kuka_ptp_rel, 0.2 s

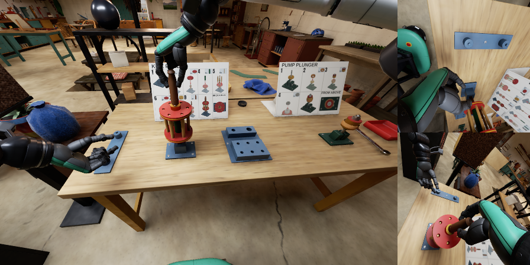R joints 129 23 -102 75 128 -62 -22, 559 29 1091, 0 -1 -100, 34 94 -1, 16, tips 15 33 124, 24 65 125, 6 63 125, -11 43 56, -22 42 50. L joints 53 98 -53 130 -76 34 -23, 478 239 933, 68 -72 -14, 9 -11 99, 18, tips 15 -24 125, 15 -70 126, 6 -43 74, -10 -40 66, -22 -39 59. Torso joints 196. Base. Head -5 32. Camera 170 -9 1248, 73 -7 -68, -9 -100 2

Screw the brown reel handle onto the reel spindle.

R: PTP_REL {A1 10.34, A2 -1.83, A3 -10.17, A4 8.24, A5 -8.84, A6 7.24, A7 32.00}
R: GRIP(1.2)
R: SET_thumb({thumb_x 0.5, thumb_y 1.5, thumb_z -1.0})
R: SET_index({index_x 0.1, index_y -1.0, index_z -0.5})
R: SET_middle({middle_x 0.0, middle_y -1.0, middle_z -0.5})
L: PTP_REL {A1 -0.05, A2 -0.07, A3 0.03, A4 0.03, A5 -0.21, A6 0.02, A7 0.19}
